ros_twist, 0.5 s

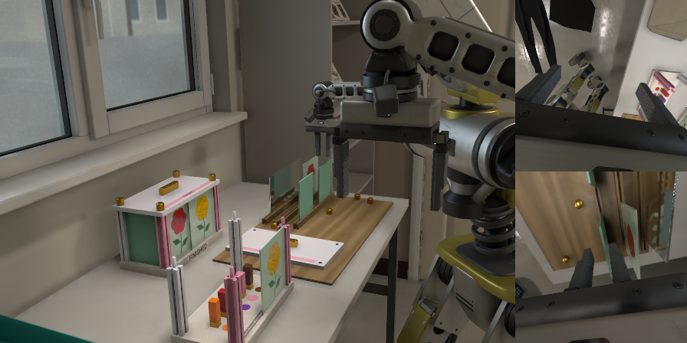R 70 -710 203, 2 0 -100, 74 -67 1, 23. L 380 301 413, 0 0 -100, 71 -71 0, 110. Base. Camera 686 859 626, -23 -93 -28, -97 25 -4

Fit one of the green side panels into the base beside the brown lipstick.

right_twist: {linear: {x: -0.029, y: -0.044, z: -0.038}, angular: {x: -0.01, y: 0.01, z: -0.01}}
right_gripper: {position: 0.023}
left_twist: {linear: {x: 0.000, y: 0.000, z: 0.000}, angular: {x: 0.00, y: 0.00, z: 0.00}}
left_gripper: {position: 0.110}
cmd_vel: {linear: {x: 0.000, y: 0.000}, angular: {z: 0.000}}
